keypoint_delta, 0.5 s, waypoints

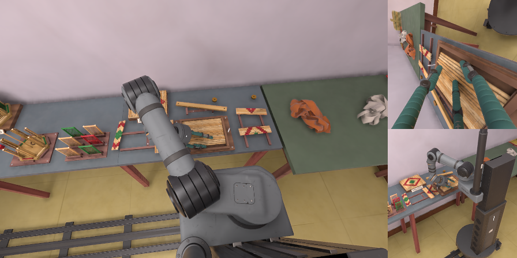R 59 822 394, 73 66 16, -23 47 -85, 55. Base. Head -6 61. Camera 867, 0 87 49, 100 0 0

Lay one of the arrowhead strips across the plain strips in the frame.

R506491507483517509517484491
